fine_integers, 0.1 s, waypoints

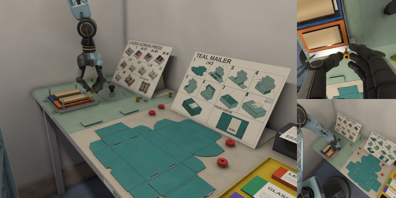R 450 -408 96, 7 1 -100, 10 -99 0, 14, tips 0 -20 176, 30 15 177, 0 17 178, -30 16 178. Base. Camera -603 -370 435, 89 -28 -37, -29 -96 1
44988,-40805,9588,-31302,-1604,-1094,1401,0,-2007,17580,3034,1503,17740,0,1724,17839,-3034,1593,17755,0,0,0

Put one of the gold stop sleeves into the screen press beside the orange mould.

44863,-40738,8385,-31320,-1462,-1204,0,0,-1694,17524,3034,1462,17752,0,1451,17752,-3034,1541,17777,9,0,-3
